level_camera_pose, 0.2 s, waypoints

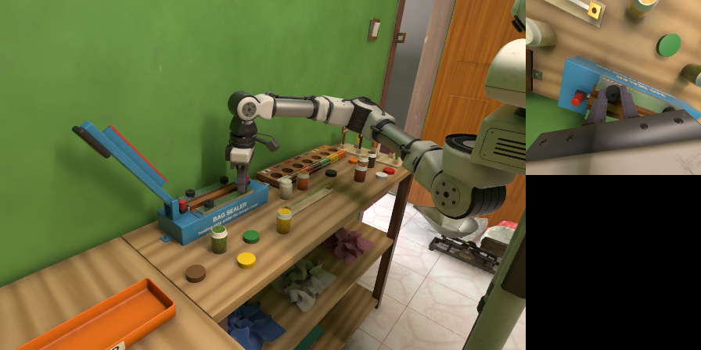R -42 409 805, -1 100 2, -11 2 -99, 24. Base. Camera 495, 2 42 91, 100 -4 0
R489602451499600502489502401024 B500500500

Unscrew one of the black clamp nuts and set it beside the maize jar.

R490602451500600502539502408020
